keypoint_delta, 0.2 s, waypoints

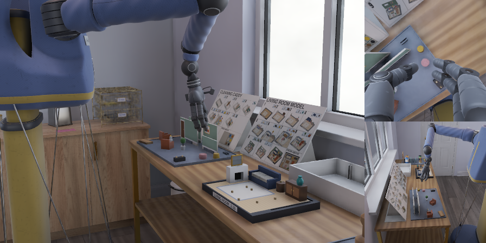R 89 344 1808, 21 98 -1, -29 5 -95, 31, tips 0 -27 176, 15 26 178, -15 26 178. Base. Camera 508, 0 18 98, 100 2 0

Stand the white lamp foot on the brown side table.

R477500562496501495488500498t500500500i500500500m500499500 B500500500
